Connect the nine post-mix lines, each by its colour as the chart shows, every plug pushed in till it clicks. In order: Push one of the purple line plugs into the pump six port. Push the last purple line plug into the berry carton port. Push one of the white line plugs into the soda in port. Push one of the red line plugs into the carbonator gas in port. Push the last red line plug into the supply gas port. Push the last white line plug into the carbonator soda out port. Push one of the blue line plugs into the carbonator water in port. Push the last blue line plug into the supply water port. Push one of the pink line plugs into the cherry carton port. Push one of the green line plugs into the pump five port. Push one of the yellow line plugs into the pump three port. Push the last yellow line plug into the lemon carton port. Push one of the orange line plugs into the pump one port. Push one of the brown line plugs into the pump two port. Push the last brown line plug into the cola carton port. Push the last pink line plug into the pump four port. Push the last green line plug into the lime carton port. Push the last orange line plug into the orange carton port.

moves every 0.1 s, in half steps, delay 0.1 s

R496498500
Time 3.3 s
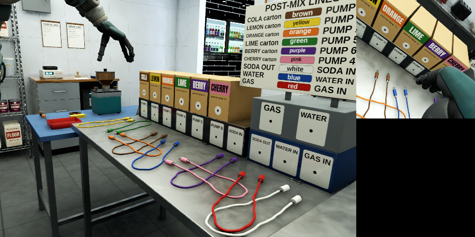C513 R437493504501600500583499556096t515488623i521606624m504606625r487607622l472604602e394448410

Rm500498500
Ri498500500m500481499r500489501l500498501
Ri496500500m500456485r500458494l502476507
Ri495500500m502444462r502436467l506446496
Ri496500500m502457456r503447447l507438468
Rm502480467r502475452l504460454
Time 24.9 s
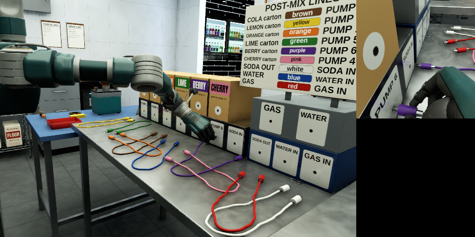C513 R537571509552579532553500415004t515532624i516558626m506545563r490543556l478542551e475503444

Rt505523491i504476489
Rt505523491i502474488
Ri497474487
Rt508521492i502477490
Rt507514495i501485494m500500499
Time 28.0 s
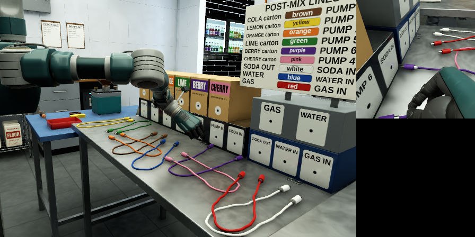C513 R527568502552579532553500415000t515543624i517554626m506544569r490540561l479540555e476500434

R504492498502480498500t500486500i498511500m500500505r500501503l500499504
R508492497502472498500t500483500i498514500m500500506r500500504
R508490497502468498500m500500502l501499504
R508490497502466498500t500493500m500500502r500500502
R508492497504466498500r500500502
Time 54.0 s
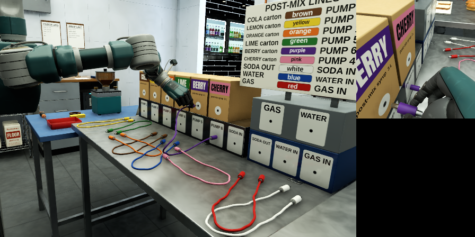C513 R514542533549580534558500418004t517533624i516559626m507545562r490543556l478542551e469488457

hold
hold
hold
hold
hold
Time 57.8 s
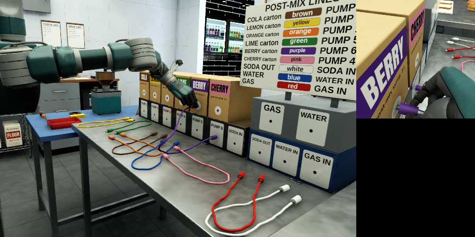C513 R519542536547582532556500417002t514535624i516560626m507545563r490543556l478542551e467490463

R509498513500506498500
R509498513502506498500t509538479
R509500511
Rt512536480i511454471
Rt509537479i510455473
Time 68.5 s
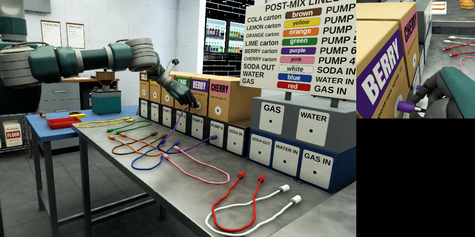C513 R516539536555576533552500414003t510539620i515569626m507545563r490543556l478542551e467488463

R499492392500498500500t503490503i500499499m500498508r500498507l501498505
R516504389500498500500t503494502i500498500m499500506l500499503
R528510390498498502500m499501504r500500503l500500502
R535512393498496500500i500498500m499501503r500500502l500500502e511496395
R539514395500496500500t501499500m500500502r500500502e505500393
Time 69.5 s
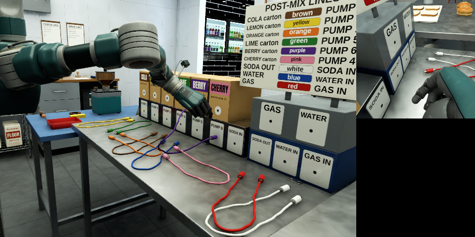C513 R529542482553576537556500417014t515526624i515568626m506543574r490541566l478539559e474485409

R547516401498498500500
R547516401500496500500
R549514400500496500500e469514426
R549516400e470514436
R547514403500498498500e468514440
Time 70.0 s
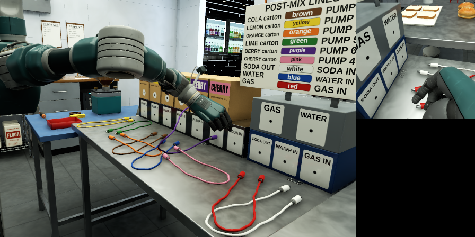C513 R542547456552577538559501419014t515526624i515568626m506543574r490540566l478539559e467490387

R547518401500496500500
R549514400500496500500
R547518401
R547520403500498498500
R548526405500496498500
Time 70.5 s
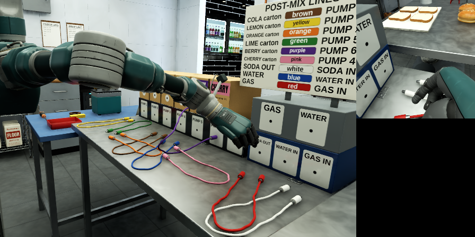C513 R556552430550577539561500421014t515526624i515568626m506543574r490540566l478539559e459495374

R548536406
R548544412500498500500
R543552425500498500500
R538554437
R529548454500498498500
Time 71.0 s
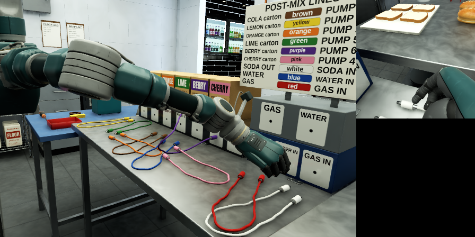C513 R569562406549577541564500423014t515526624i515568626m506543574r490540566l478539559e458499372

R518538471
R507520487
R500506496
hold
hold
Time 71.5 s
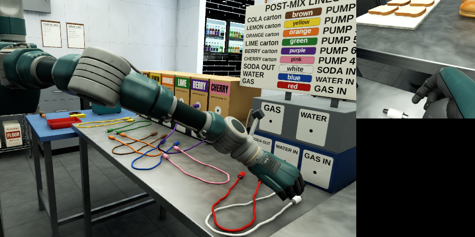C513 R574570398549576542564500423014t515526624i515568626m506543574r490540566l478539559e460502375

R513514511500502500500
R527528520
R530538524
R519536519500502500500
R507528510
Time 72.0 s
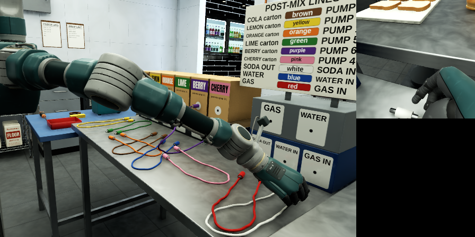C513 R579577402550576541564500423014t515526624i515568626m506543574r490540566l478539559e465505383

R500520504
R496516500
R496512502
R496508500
R496508502
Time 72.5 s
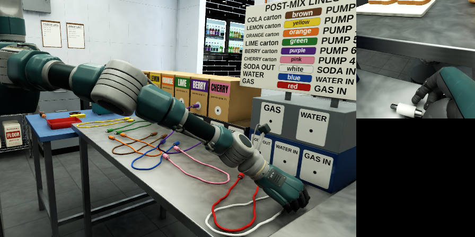C513 R580581403550576541563500423014t515526624i515567625m506543574r490540566l478539559e467508387

hold
Rt499502500i500497500
Rt499504500i500495500
hold
Rt499505500i500495500
Rt499504500i500494500
Rt499504500i500493500
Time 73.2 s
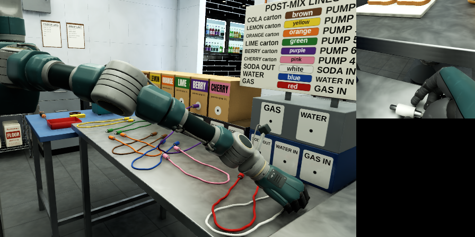C513 R581581402551576541563500422009t516529624i516564626m506543574r490540566l478539559e468509388

Rt499505500i500493500
Rt499505500i500491499
Rt500505498i501491497
Rt501514495i503482493m500500498r500501498l501500499
Rt502523490i505474488m500500497r500500497l501500497
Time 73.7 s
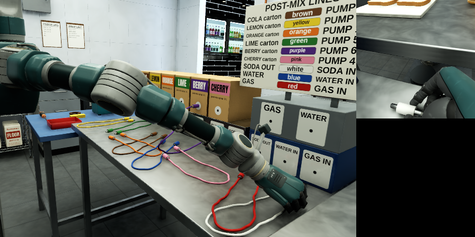C513 R581581402551576541563499422004t516533625i516561627m506543574r490540566l478539559e468509388

Rt502526490i505473488
Rm500500497r500500497
Rm500500497r500500497l501500498
Rt502525490m500500497l501501498
Rm500500497r500500497l500501498
Rm500500497l500500498
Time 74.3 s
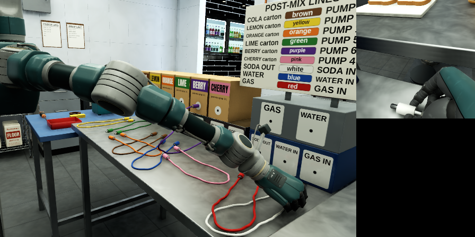C513 R581581402551576541563500422003t516533624i516559626m506544569r491540561l479540555e468509388

R494504504
R494492504m500500497r500501498l500501498
R494478504
R494462502t501522491i504477490m500500497r499501498
R492454503t501515495i503484494m500501498r499501498l500501499
R490452505t500511497i502487496m500501498
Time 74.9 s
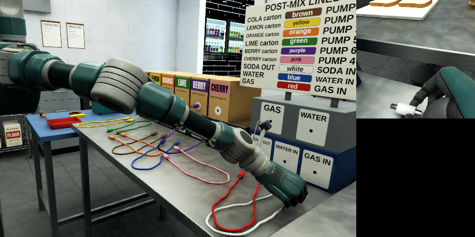C513 R581578403550576541563500423003t516533624i516559626m506544565r490541557l479541552e467506386

R489454511t502511497r500501499
R485454515r500502499
R481456521t503513496
R478458528498500502500e493480492
R476464534e498480496
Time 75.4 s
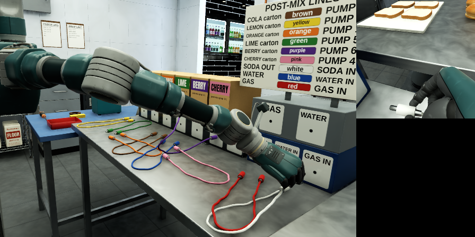C513 R578566406550576541563500422004t515532624i516559626m506545563r490543556l478542551e464501380

R473470542500502500500
R469478546500502500500
R467484550
R468488554
R468490556498502502500
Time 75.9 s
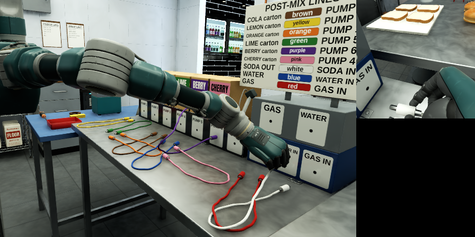C513 R572559416550577540562500422004t515532624i516559626m506545563r490543556l478542551e463497379

R466492560
R464494563
R464496563
R464496565500502500500t503513496e514490525
R463496567
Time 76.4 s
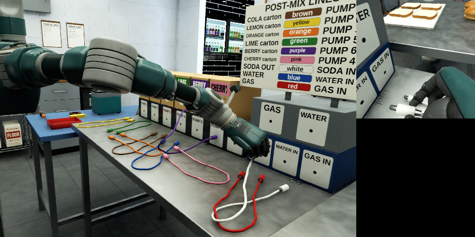C513 R563558432549578539561500421004t515533624i516559626m506545563r490543556l478542551e464497381

R461496571498502502500
R459498571
R459500575
R459502575500502500500
R461504579
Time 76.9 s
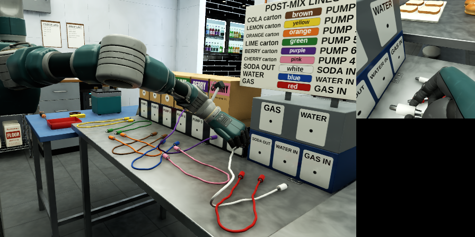C513 R554558450549579537560500420004t515533624i516559626m506545563r490543556l478542551e469495390

R465508581498502502500e522494561
R470516584t504513496i501488496
R476524586498502502500
R486538581
R497544574
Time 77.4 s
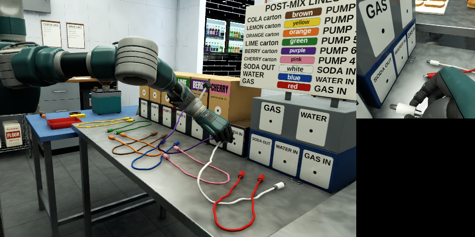C513 R546561472549579536559500419004t516533624i516559626m506545563r490543556l478542551e474495406

R504542556500502500500
R505532540
R501516520t502513496
R499504508
R498498500
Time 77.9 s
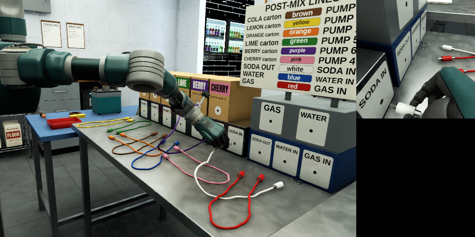C513 R547571485549580535558500418004t517533624i516559626m506545563r490543556l478542551e477501421

hold
hold
hold
hold
hold
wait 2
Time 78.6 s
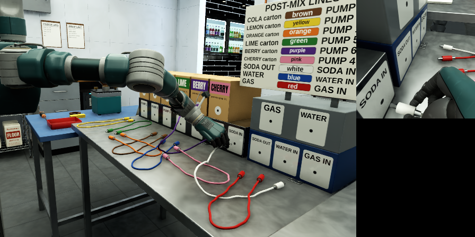C513 R547571485549580535558500418004t517533624i516559626m506545563r490543556l478542551e477501421

hold
hold
Rt501513496
hold
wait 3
R506498506
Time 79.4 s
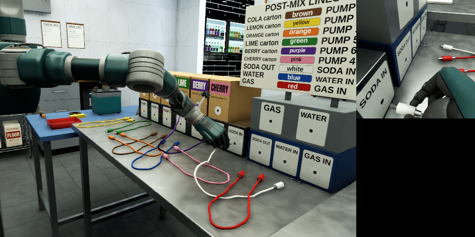C513 R547571485549580535558500418004t516533624i516559626m506545563r490543556l478542551e477501421

R517498511
R517500511
R511500507
R504498506
R504496506
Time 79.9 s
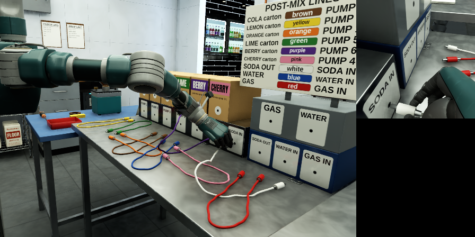C513 R551571487549580535558500418004t516533624i516559626m506545563r490543556l478542551e477502424

R504496506
R504498506
hold
Rt502514496i502486495
Rt503516495i503483494
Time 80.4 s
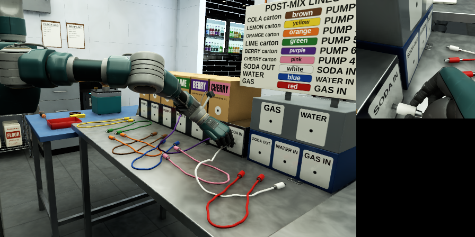C513 R552571488549580535558500418004t515533624i516559626m506545563r490543556l478542551e477502425

Rt503519493i503481492
Rt504525490i505475489
R500496504t506536482i508464480m500500501r500500501
R505496508t506541477i509459475
R505496512500502500500t507542477i510459474
R503498514502506500500
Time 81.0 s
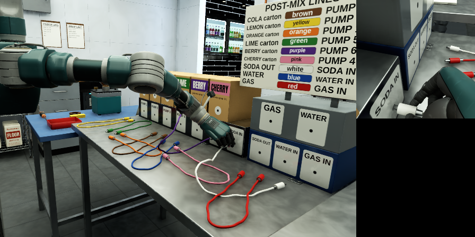C513 R553571488549580535558500418002t514535624i516559626m506545563r490543556l478542551e477502426

R503498516502508498500t508540478i510458474m500500499r500500499
R503496518500506498500
R505496520500506500500t509538478i510456472
R505498520500506500500
hold
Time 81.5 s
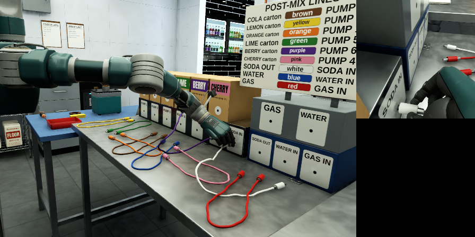C513 R554571489551580531551500414001t513538623i515562626m506545562r490543556l478542551e476503431

Rt510535480i511454471
hold
hold
hold
hold
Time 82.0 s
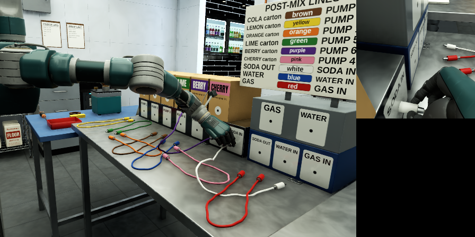C513 R554571491552580530551500414000t514539622i515563626m506545562r490543556l478542551e476504433

R498496506t507527487i508462481
R494496504t502509497i502486496
Rt500499500i500501500
R492494505i500502500
R478480494t500498500i500501500
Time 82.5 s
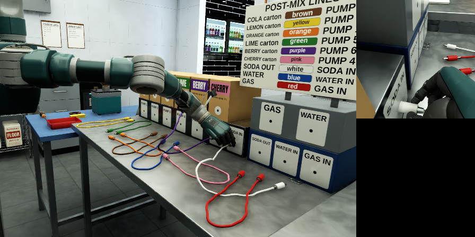C513 R554571491552580531551500414003t514537623i515565627m506545562r490543556l478542551e476504432

R458464477502496500500t500497500i500500499
R435452462502488498500t500493501i500502499m500500502r500499501l500499501
R421448455502480498500t501492501i500502499r500499502e493456404
R415452456502478498500t501492501m500500505r500498506l500498505
R419460461500480498500t501495501i500499500m500497506r500499504l500499504
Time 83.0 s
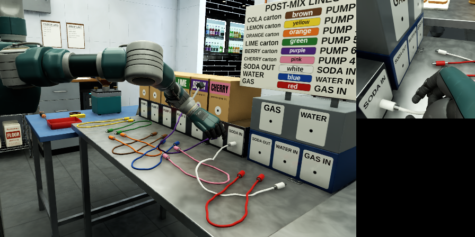C513 R540561484549579537560500420011t514531623i515568626m506545564r490542557l478541552e476496417

R434470474500486500500m500499508l501498504
R451478483500490500500i500499500r500498503l501499504
R471488492r500498503
Rt500499500m500500502r500499503
Rm500500502r500500502
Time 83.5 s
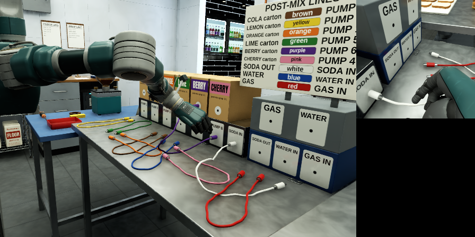C513 R527555478546578542567500426014t515527624i515568626m507543572r490539563l479539558e473491402

Rl500500501
Rr500501502
B500496500
B499488499
B498479499
B497470498
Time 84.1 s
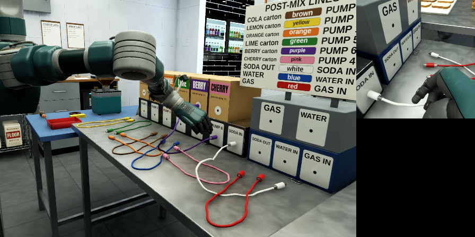C513 R527555477546578542567500426014t515526624i515568626m507543574r490540566l479539560e474491400

B497463498
B497457497
B496453497
B496450497
B496449498
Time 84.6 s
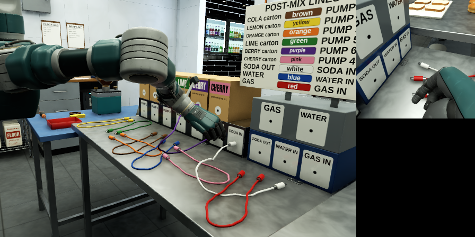C513 R537555458547578541566500425014t515526624i515568626m507543574r490540566l479539560e482492381

B496449497
B495451497
B496454497
B496459498
B497465498
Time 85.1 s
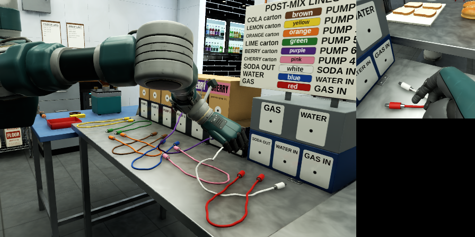C513 R548555434547578541566500424014t515526624i515568626m507543574r490540566l479539560e493491357

B498472499
B499480499
B499489499
hold
hold
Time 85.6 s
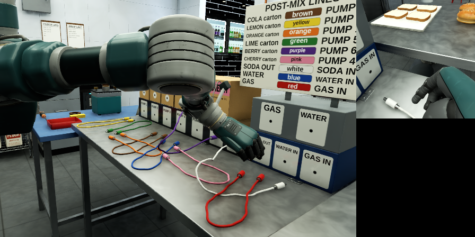C513 R555555419547578541565500424014t515526624i515568626m507543574r490540566l479539560e499491345

hold
hold
hold
hold
hold
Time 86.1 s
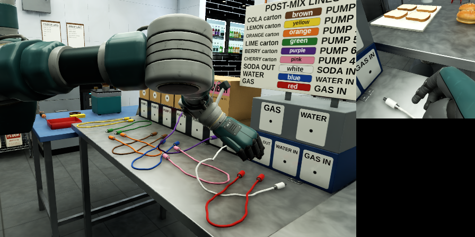C513 R554555419547578541565500424014t515526624i515568626m507543574r490540566l479539560e498491344

hold
R513512519500490498500
R529528536502480498500
R535546548502476498500
R533554546504476498500
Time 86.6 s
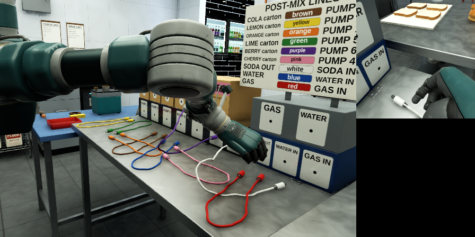C513 R559559424544578545571500430014t515526624i515568626m507543574r490540566l479539560e499493346

R520554531502482498500
R505546514502490498500
R496528504
hold
hold
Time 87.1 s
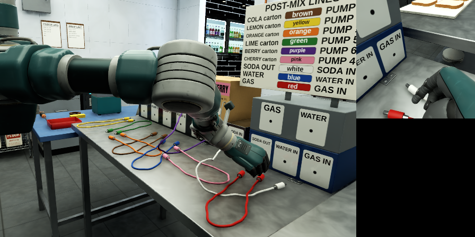C513 R563570430540576551579500438014t515526624i515568626m507543574r490540566l479539560e501499351

hold
R511514513500498500500
R522530525
R522540527500496500500
R513536521
R505530512e504516526
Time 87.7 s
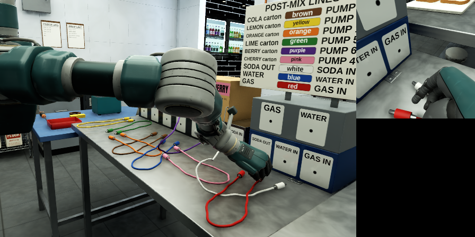C513 R566575434539576551580500440014t515526624i515568626m507543574r490540566l479539560e502503356

R500522506500500500500
R500514502
R498512500
hold
hold
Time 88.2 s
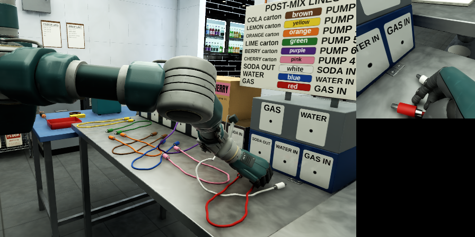C513 R568581435539576552580500440014t515526624i515568625m507543574r490540566l479539560e502505359

Rt500502500i500497500
Rt500504500i500495500
hold
Rt499504501i500494500
Rt499503500i500493499
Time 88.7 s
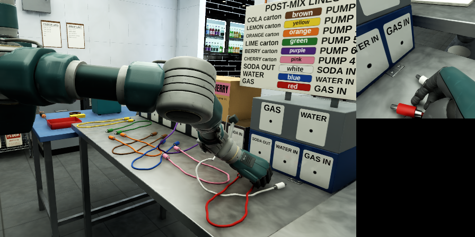C513 R568581435539576552580500440009t516529624i515565626m507543574r490540566l479539560e502506359

Rt499504500i500493500
R496506500t499505500i501494500
Rt500509497i502491497m500500499r500500499l500501499
Rt501519494i503483493m500500497r500500497l501501498
Rt501526489i504476488l501500497
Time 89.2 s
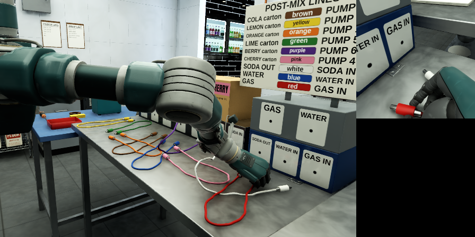C513 R567581435539576552580500440004t516532625i516559626m507543574r490540566l479539559e502506359

Rt501525490m500500497r500500497l501500497
Rt501526490i504476489m500500497r500500497
Rt501525490m500500497l500500498
Ri503475489m500500497r500500497l500500498
hold
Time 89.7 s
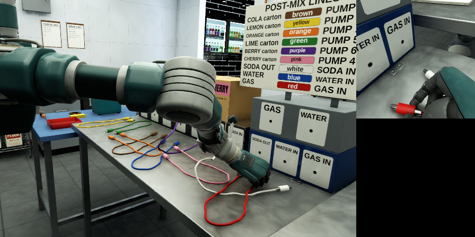C513 R567581435539576552580500440003t517533624i516559625m507543569r491540561l479539555e502506359

R498502498m500500497r500500497l500501498
R498490498
R498474498
R502448494500502500500t502522492i504478491m500500497r499501498l500501498
R509432485498506500500t501514496i503485495
R530436464496514500500t501511497i502488496m500501498
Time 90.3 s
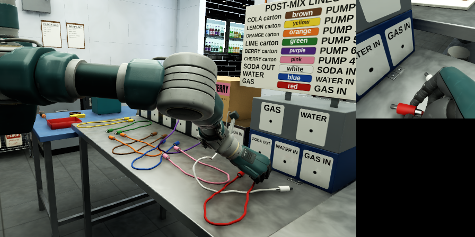C513 R568576435539576552580500440003t516533624i516559625m507544565r490540558l479540553e502503357

R550452444496522502500m500501499r500501499l500501499
R565466431496526504500r500502499e497482492
R570476435496526504500e500488506
R571498461498524502500
R570522491498520500500
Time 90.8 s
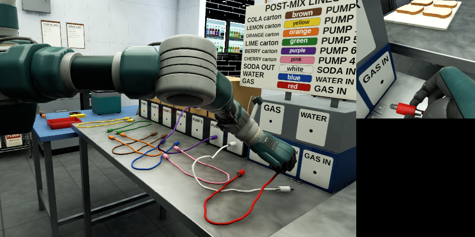C513 R582565420545579542567500426004t516533624i516559626m507545563r490542556l478542551e502497355

R555532510498514500500t501513496i502487495
R537526513498510500500t502516495i503484494
R517514509t502519494i503482493
Rt502516494i503484494
Rt501512496i501488496
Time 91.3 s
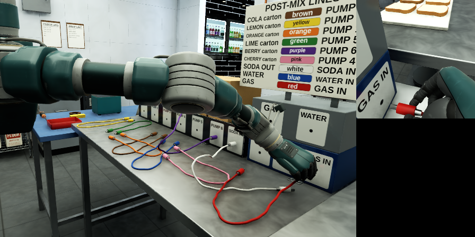C513 R595571420549580535558500419004t516533624i516559626m507545563r490543556l478542551e503503368

hold
hold
hold
R507500508502500496500
R515500513506500494500
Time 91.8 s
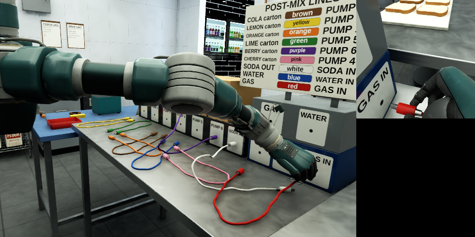C513 R595571420549580535558500419004t516533624i516559626m507545563r490543556l478542551e503503368

R513500515
R509498509
R504498506500500498500
R504498506
R504498504
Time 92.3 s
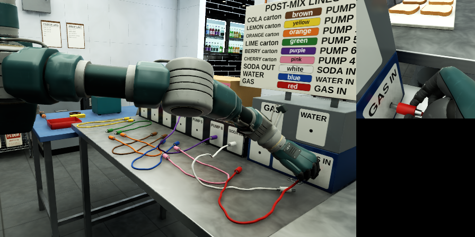C513 R599571423551577537558500419004t516533624i516559626m507545563r490543556l478542551e503506372

R502498504
R500496504
Rt502514496i503485495
Rt502517495i503483494
Rt503519493i504480492
